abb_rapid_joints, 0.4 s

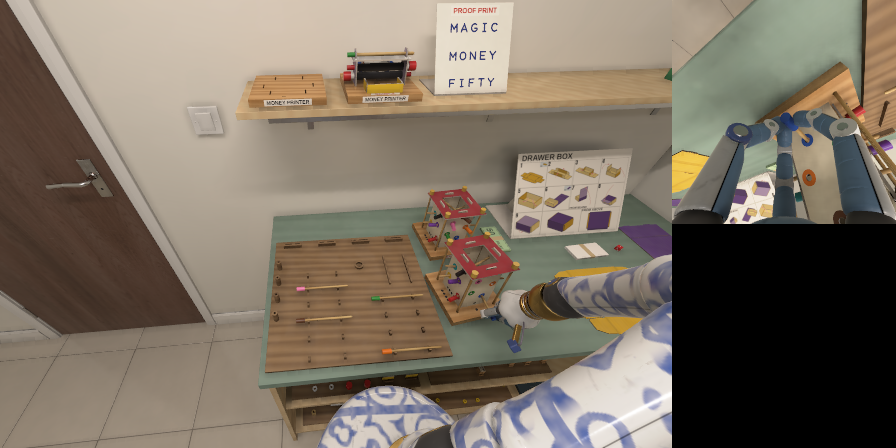R joints 76 33 31 123 6 14 -89, 402 -285 867, 38 1 -92, 78 53 33, 6, tips 0 -6 146, 18 10 145, -5 4 145. Torso joints 533. Base. Head -2 43. Camera 22 148 1563, 73 -2 -68, -3 -100 0
MoveAbsJ [76.1,33.2,31.2,123.1,5.9,13.7,-88.6], vmax, fine, tool0;
g_MoveTo 5.6;
Set_thumb [0.0,-5.9,145.7];
Set_index [17.7,9.9,145.4];
Set_middle [-4.9,3.8,145.2];
Set_torso [532.9];
Set_base [0.0,0.0,0.0];
Set_head [-1.6,43.2];

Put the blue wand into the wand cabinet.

MoveAbsJ [73.5,33.7,30.1,121.6,5.8,14.0,-87.1], vmax, fine, tool0;
g_MoveTo 0.0;
Set_thumb [0.0,5.1,139.7];
Set_index [4.2,2.3,138.2];
Set_middle [8.3,-4.8,136.0];
Set_head [-1.7,43.1];
